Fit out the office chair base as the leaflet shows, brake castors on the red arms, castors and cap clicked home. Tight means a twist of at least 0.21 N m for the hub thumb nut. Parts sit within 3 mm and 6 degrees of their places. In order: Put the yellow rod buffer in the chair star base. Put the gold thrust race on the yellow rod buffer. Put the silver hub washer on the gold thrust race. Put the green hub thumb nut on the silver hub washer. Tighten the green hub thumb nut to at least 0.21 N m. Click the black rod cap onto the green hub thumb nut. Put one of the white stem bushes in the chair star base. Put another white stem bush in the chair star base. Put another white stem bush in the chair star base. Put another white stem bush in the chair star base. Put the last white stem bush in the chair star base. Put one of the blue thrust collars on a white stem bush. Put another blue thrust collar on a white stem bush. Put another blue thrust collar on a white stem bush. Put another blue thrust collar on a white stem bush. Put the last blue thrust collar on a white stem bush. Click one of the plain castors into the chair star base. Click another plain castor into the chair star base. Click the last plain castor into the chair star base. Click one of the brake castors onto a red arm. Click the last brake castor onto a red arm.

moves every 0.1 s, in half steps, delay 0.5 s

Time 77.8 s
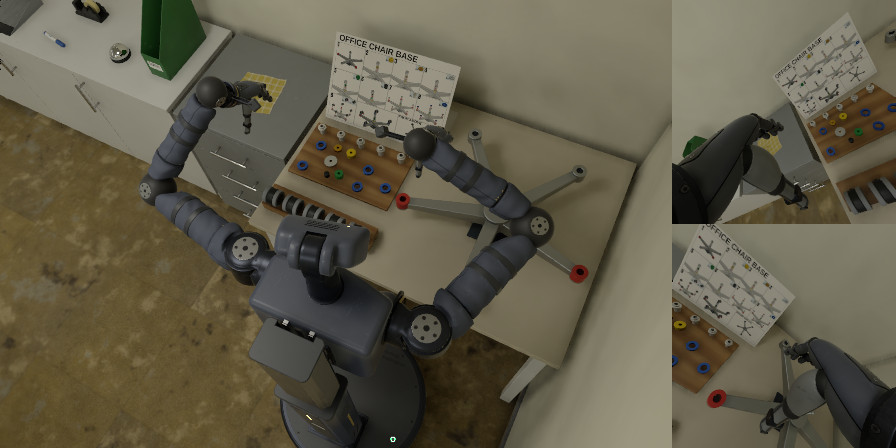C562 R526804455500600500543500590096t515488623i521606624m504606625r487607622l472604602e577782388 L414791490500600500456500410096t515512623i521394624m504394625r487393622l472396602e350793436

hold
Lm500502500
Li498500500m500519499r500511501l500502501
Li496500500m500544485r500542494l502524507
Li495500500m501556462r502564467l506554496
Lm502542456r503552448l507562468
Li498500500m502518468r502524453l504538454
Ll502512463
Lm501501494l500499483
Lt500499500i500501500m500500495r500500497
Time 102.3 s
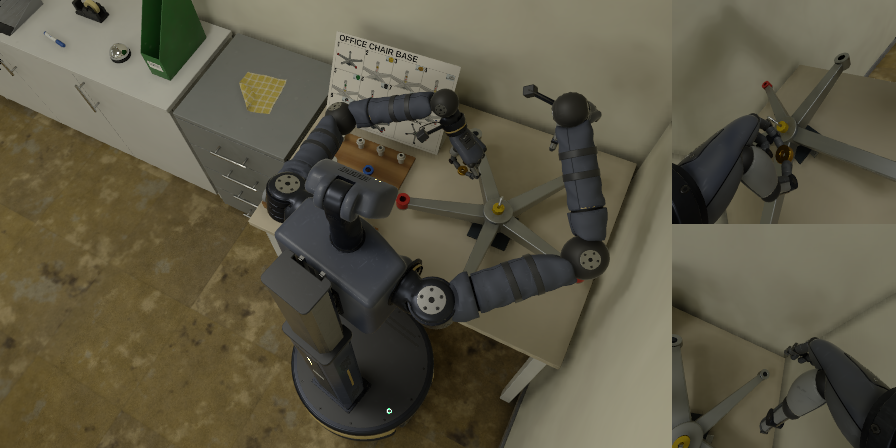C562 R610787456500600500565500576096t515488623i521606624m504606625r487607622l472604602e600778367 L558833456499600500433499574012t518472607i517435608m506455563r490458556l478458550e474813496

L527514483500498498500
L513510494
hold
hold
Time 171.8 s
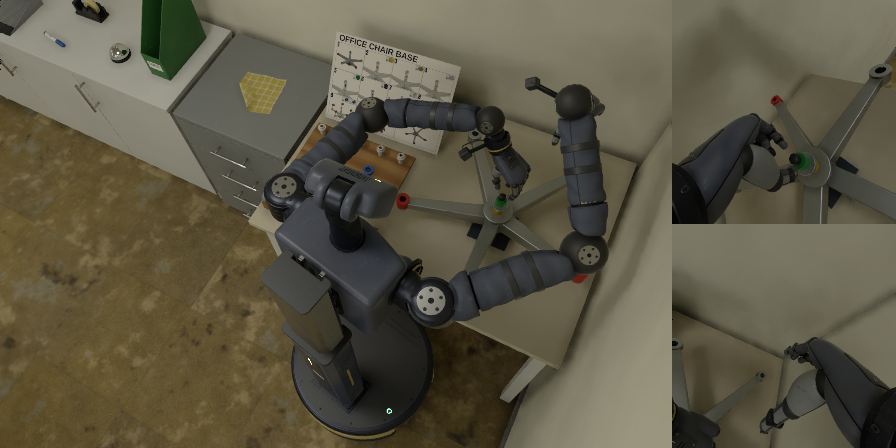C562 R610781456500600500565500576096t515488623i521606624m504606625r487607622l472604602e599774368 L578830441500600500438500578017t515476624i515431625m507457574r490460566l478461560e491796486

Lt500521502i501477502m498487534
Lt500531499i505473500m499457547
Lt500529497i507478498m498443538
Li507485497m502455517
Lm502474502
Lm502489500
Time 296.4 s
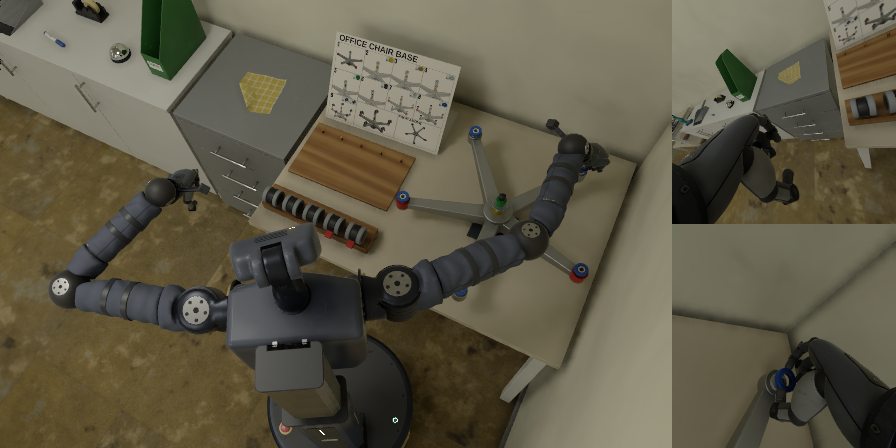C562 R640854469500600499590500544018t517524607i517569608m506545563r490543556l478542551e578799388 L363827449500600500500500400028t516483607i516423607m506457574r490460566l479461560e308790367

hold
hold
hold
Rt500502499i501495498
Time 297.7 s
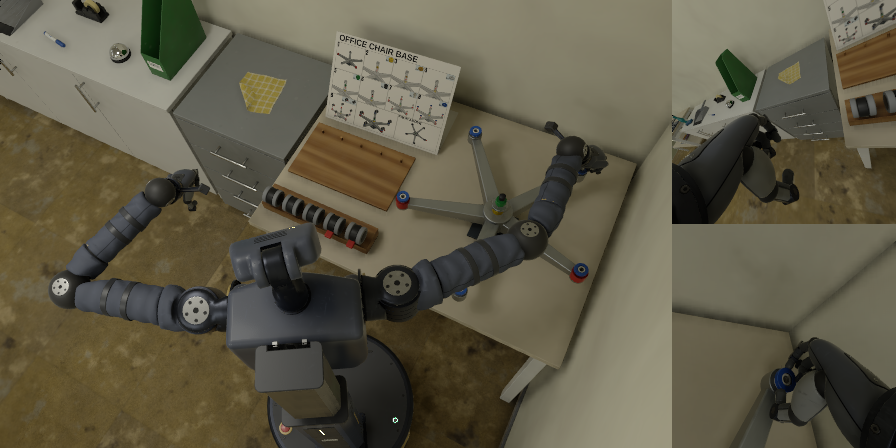C562 R640855469500600500590500544021t517522607i517571608m506545563r490543556l478542551e578799389 L363827449500600500500500400028t516483607i516423607m506457574r490460566l479461560e308790367

Rm500500505r499501503l500500503
Rm500499504r500500502l500500502
R500498500r500500502l500500502
R500492500
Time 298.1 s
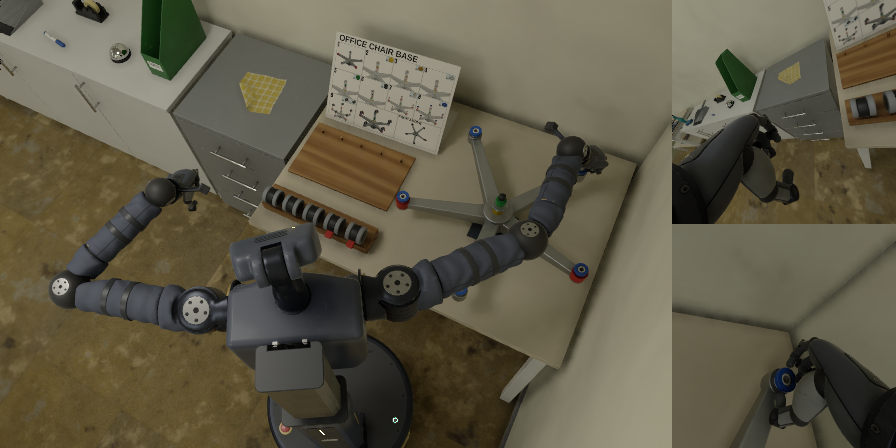C562 R640856469500600500590500544028t516517607i516576608m506544568r490542559l478540554e578799389 L363827449500600500500500400028t516483607i516423607m506457574r490460566l479461560e308790367

R500484500r500499501
R500472498r500499501
R500464498
R500468498r500500501
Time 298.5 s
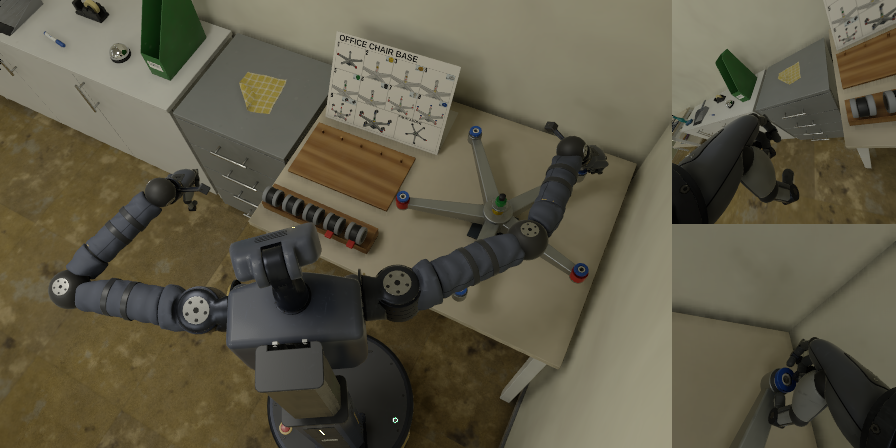C562 R640856469500600500590500544027t516517607i516576608m506544574r490542564l478539558e578799389 L363827449500600500500500400028t516483607i516423607m506457574r490460566l479461560e308790367

R500478500r500500501
R500488500
hold
R500500500
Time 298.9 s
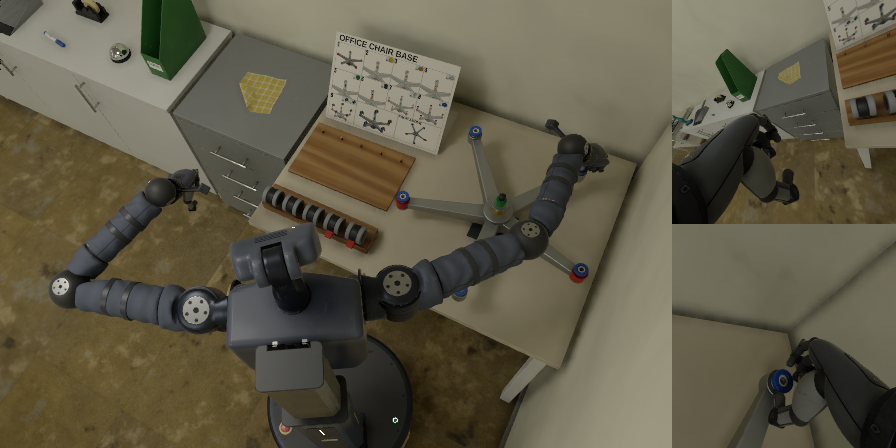C562 R640850469500600500590500544027t516517607i516576608m506544574r490540565l478539559e578798388 L363827449500600500500500400028t516483607i516423607m506457574r490460566l479461560e308790367

hold
hold
Rt501498503i500504505m500500504
Rt501491512i501513514m499504522
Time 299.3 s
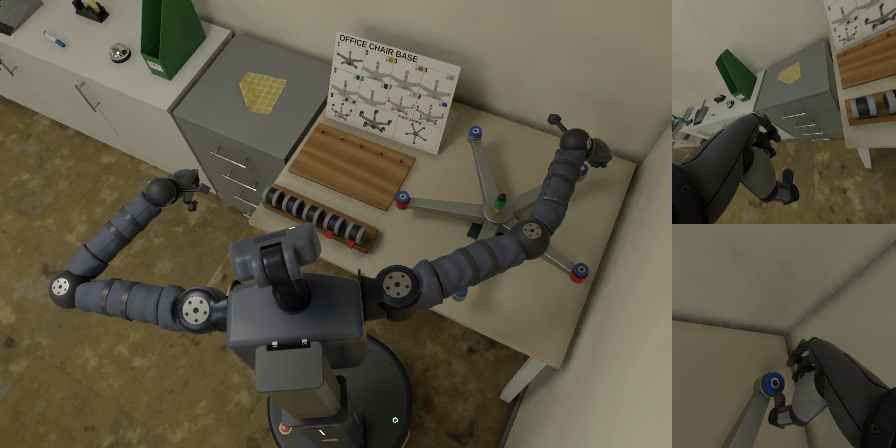C562 R640847469500600500590500544027t516517607i516576608m506544574r490540566l478539559e578797388 L363827449500600500500500400028t516483607i516423607m506457574r490460566l479461560e308790367

Rt502481516i503522516m499525542
Rt498476513i505523510m500549544
Rt499481505i505512504m501557528
Rt498489500i505505500m501537509
Rt499495499i503502500m501520501
hold
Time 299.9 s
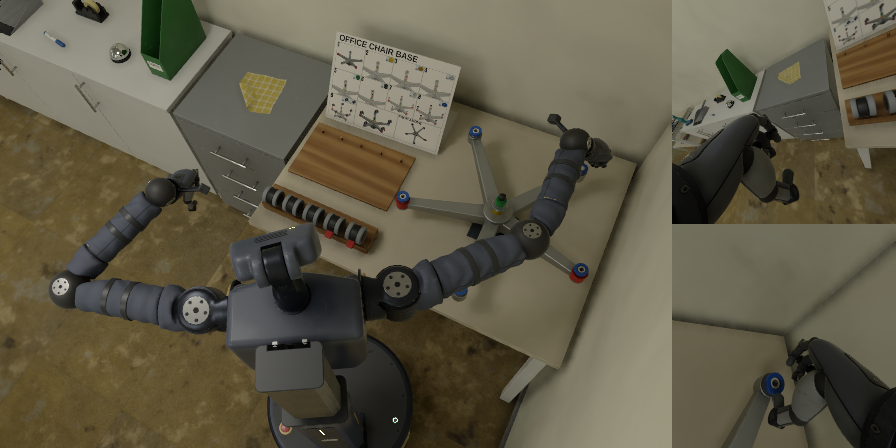C562 R640847469500600500590500544038t517512615i516586618m506544588r490540566l478539559e578797388 L363827449500600500500500400028t516483607i516423607m506457574r490460566l479461560e308790367

hold
R492490499500498502500t500503501i500495501m500496500
R478478500500496502500t500511501i500486501m500488499
R451466501500492502500t500511501i500486500
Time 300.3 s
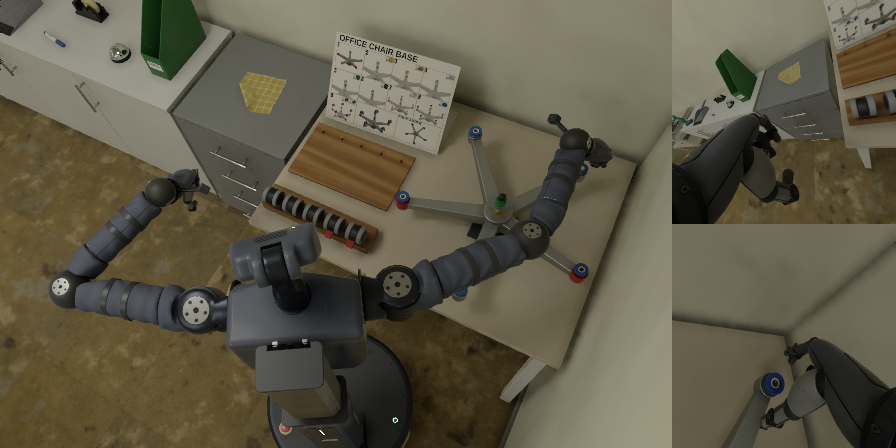C562 R640847469500600500590500544096t516489623i522602625m506601625r490540566l478539559e578797388 L363827449500600500500500400028t516483607i516423607m506457574r490460566l479461560e308790367

R425458499498490502500t500513500i501490499m500489499
R400462498497488505500t500511500m500488500
R382470499497484505500t500505500i500494500m500494500
R372478501497484507500t500506500m500495501
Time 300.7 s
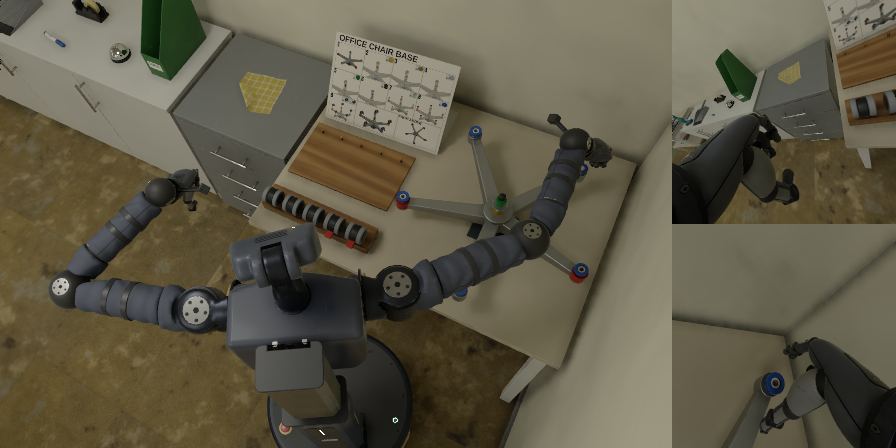C562 R639846469500600500589501545096t515489624i523602625m506604626r490540566l478539559e579796386 L364827449500600500500500400028t516483607i516423607m506457574r490460566l479461560e308790367

R370484501495484507500m500499500
R368488501495484507500t500510500i500496501m500496500r500500498l501500499
R368490499495484507500t500502500i500499500m500498500r499500500l501500500
R368494499495484505500t500499500i500501500
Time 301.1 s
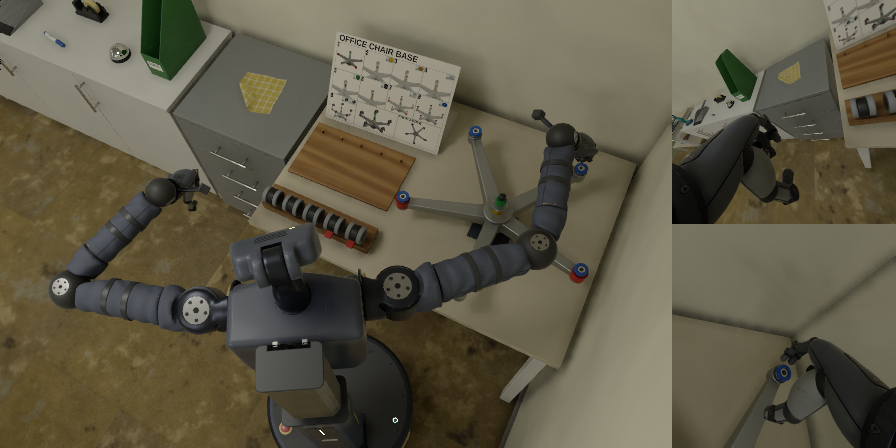C562 R618838469498600498584503554066t515506624i524588625m506587625r490540566l478539559e581795378 L363827449500600500500500400028t516483607i516423607m506457574r490460566l479461560e308790367

R368496499495482505500r500500501l500500501
R368498501495482505500e491492528
R368498501495484507500e488490535
R368500499495484507500e485488543
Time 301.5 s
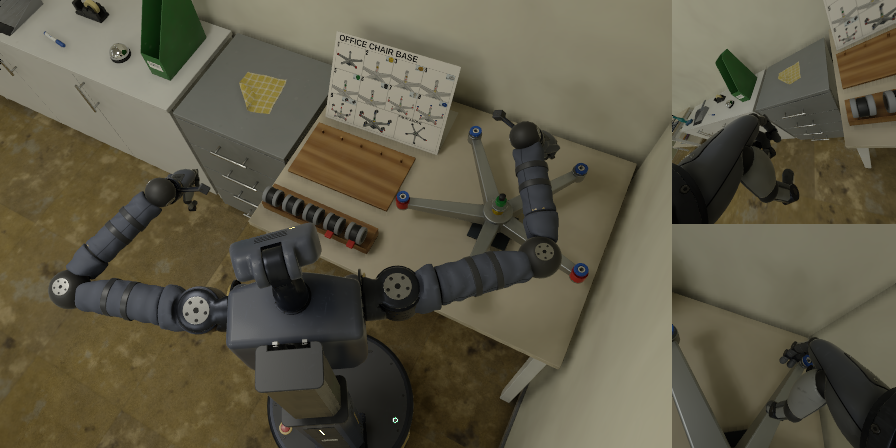C562 R594835469495600496578506562057t515512624i523583626m506585625r490540565l479539559e582795376 L363827449500600500500500400028t516483607i516423607m506457574r490460566l479461560e308790367

R368500499495484505500e481496554
R368500501494484503500e476496561
R370502501495484505500e471490564
R370504501495484505500e462490572
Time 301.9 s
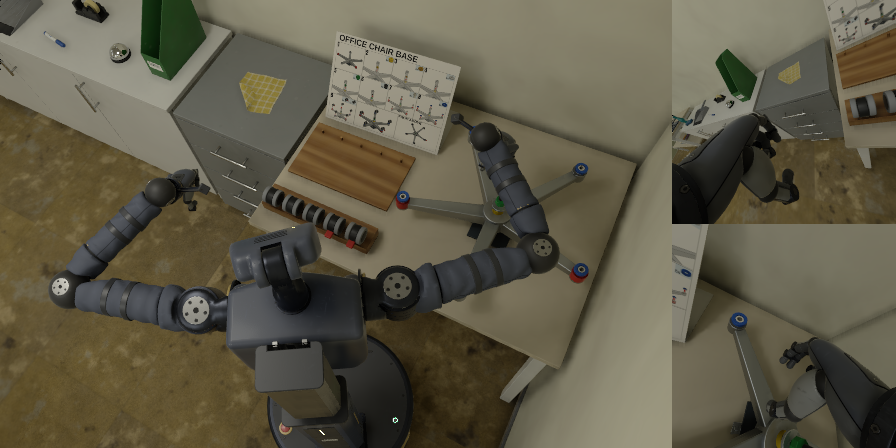C562 R566834469493599492570511571060t515510624i523584625m506584625r490540566l479539560e581794381 L364827449500600500500500400028t516483607i516423607m506457574r490460566l479461560e308790367

R370504499494484503500
R368504499494484503500
R368506501497486505500
R370508501496490503500
